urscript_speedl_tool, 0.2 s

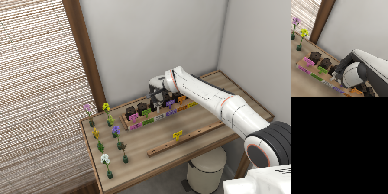R 1 794 799, -2 100 7, -37 -7 93, 0, tips 21 57 176, 34 75 178, 8 76 178, -15 61 79, -31 60 72. Base. Camera 918, -5 68 73, 100 8 0

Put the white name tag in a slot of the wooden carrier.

speedl(in_tool([0.000, -0.006, 0.026, -0.02, 0.01, 0.00]), a=5)
rq_move(255)
set_thumb([0.000, 0.000, 0.000])
set_index([0.000, 0.000, 0.000])
set_middle([0.000, 0.000, 0.000])
set_ring([0.000, 0.000, 0.000])
set_little([0.000, 0.000, 0.000])
set_base([0.000, 0.000, 0.00])
